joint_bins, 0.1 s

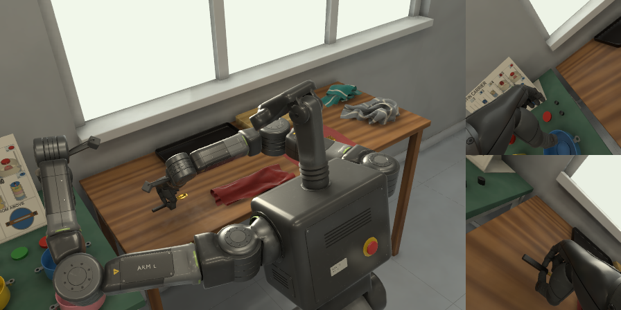R joints 105 -13 -91 74 -125 86 -93, 533 193 43, 1 0 -100, 100 3 1, 2, tips 18 34 106, 18 57 108, 7 45 62, -10 42 56, -22 41 51. L joints 108 72 -62 88 81 -87 14, 546 463 222, 1 0 -100, -100 0 -1, 72, tips 15 -3 125, 21 -90 126, 4 -91 125, -13 -91 122, -28 -93 108. Torso joints 146. Base. Camera -510 584 937, 71 -44 -55, -56 -83 -6

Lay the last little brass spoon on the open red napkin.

130 137 129 138 130 130 129 0 128 128 128 128 128 128 128 128 128 128 128 128 128 128 128 128 128 128 128 128 128 128 191 128 128 128 128 128 128 128 128 128 128 128 128 128 128 128 128 128 128 128
